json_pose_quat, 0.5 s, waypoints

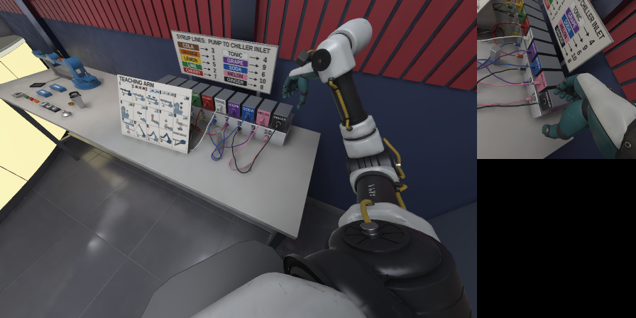R 476 -443 301, 0 0 -100, 100 -4 0, 63, tips 15 8 125, 21 86 126, 5 86 126, -13 86 122, -28 88 109. Base. Head -25 48. Camera 78 -39 600, 58 -28 -76, -42 -91 1
{"arm": {"position": [0.476, -0.443, 0.301], "rotation": [0.000, -0.721, -0.693, 0.003], "gripper": 0.063, "thumb": [0.015, 0.008, 0.125], "index": [0.021, 0.086, 0.126], "middle": [0.005, 0.086, 0.126], "ring": [-0.013, 0.086, 0.122], "little": [-0.028, 0.088, 0.109]}, "base": [0.000, 0.000, 0.000], "head": [-0.436, 0.838]}

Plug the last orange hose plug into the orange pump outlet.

{"done": true}
